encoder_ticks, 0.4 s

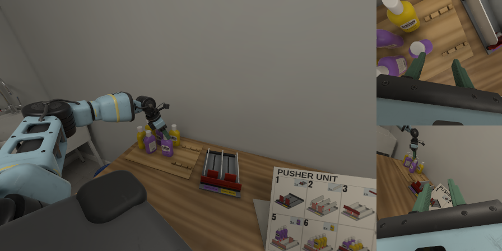R joints 17 50 6 138 -71 41 -80, 376 -177 1178, 42 91 1, 65 -30 70, 36. L joints 122 79 -116 84 -79 60 -17, 499 555 1005, 36 -13 -92, -32 -95 1, 56. Torso joints 487. Base. Head 41 31. Camera 121 60 1433, 64 56 -52, 66 -75 0
2236,2620,2115,3613,1237,2515,1143,36,3439,2947,723,3006,1151,2725,1858,56,487,0,0,2048,2519,2404

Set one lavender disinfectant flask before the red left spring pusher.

2234,2618,2113,3611,1237,2516,1140,36,3415,2948,740,2828,1170,2749,1839,56,488,0,0,2048,2518,2404
